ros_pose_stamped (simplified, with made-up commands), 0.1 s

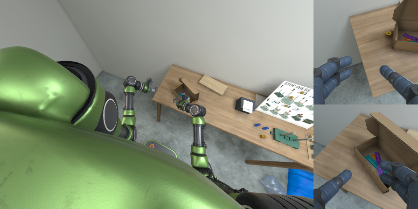R 535 56 198, 72 29 -63, 49 -85 18, 46, tips 0 -32 145, 12 31 147, -12 31 147. L 542 312 188, 77 -12 -63, -29 -94 -18, 46, tips 0 32 145, 12 -31 147, -12 -31 146. Base. Camera 88 31 919, 38 21 -90, 48 -88 0
right_pose: {position: {x: 0.5346, y: 0.0565, z: 0.1983}, orientation: {x: -0.861, y: -0.270, z: -0.430, w: 0.033}}
right_gripper: {position: 0.0461}
right_thumb: {thumb_x: 0.0000, thumb_y: -0.0322, thumb_z: 0.1454}
right_index: {index_x: 0.0115, index_y: 0.0309, index_z: 0.1467}
right_middle: {middle_x: -0.0115, middle_y: 0.0311, middle_z: 0.1467}
left_pose: {position: {x: 0.5418, y: 0.3116, z: 0.1882}, orientation: {x: -0.886, y: 0.173, z: -0.430, w: 0.016}}
left_gripper: {position: 0.0457}
left_thumb: {thumb_x: 0.0000, thumb_y: 0.0320, thumb_z: 0.1455}
left_index: {index_x: 0.0115, index_y: -0.0307, index_z: 0.1468}
left_middle: {middle_x: -0.0115, middle_y: -0.0308, middle_z: 0.1465}
base: {forward: 0.0000, left: 0.0000, turn_left: 0.000}

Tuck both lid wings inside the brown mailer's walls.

right_pose: {position: {x: 0.5340, y: 0.0562, z: 0.1987}, orientation: {x: -0.861, y: -0.270, z: -0.430, w: 0.032}}
right_gripper: {position: 0.0463}
right_thumb: {thumb_x: 0.0000, thumb_y: -0.0317, thumb_z: 0.1453}
right_index: {index_x: 0.0115, index_y: 0.0306, index_z: 0.1466}
right_middle: {middle_x: -0.0115, middle_y: 0.0305, middle_z: 0.1466}
left_pose: {position: {x: 0.5411, y: 0.3110, z: 0.1883}, orientation: {x: -0.886, y: 0.173, z: -0.429, w: 0.016}}
left_gripper: {position: 0.0456}
left_thumb: {thumb_x: 0.0000, thumb_y: 0.0323, thumb_z: 0.1455}
left_index: {index_x: 0.0115, index_y: -0.0310, index_z: 0.1472}
left_middle: {middle_x: -0.0115, middle_y: -0.0308, middle_z: 0.1470}
base: {forward: 0.0000, left: 0.0009, turn_left: -0.002}
